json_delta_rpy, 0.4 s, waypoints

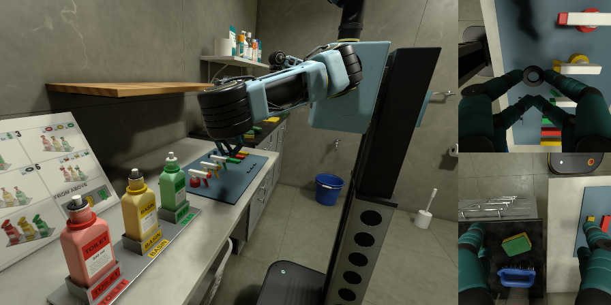R 348 -348 255, 0 0 -100, 0 100 0, 112, tips 19 -66 131, 19 66 131, -19 66 131, -19 -66 131. L 359 154 128, 1 -1 -100, 100 4 1, 21, tips 19 17 130, 19 -20 131, -19 -7 130, -19 4 129. Base. Camera 70 795 376, 39 -86 -34, -90 -43 4

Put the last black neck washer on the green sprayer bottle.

{"right": {"position": {"x": -0.1, "y": 0.3, "z": 0.2}, "rotation": {"roll": -0.1, "pitch": -0.1, "yaw": 0.0}}, "left": {"position": {"x": 24.6, "y": 104.5, "z": 52.8}, "rotation": {"roll": 0.3, "pitch": 0.2, "yaw": 0.0}, "grip": 0.05, "thumb": {"thumb_x": 0.0, "thumb_y": -7.6, "thumb_z": -2.5}, "index": {"index_x": 0.0, "index_y": 12.4, "index_z": -4.3}, "middle": {"middle_x": 0.0, "middle_y": 9.7, "middle_z": -4.8}, "ring": {"ring_x": 0.0, "ring_y": -8.6, "ring_z": -4.4}}}
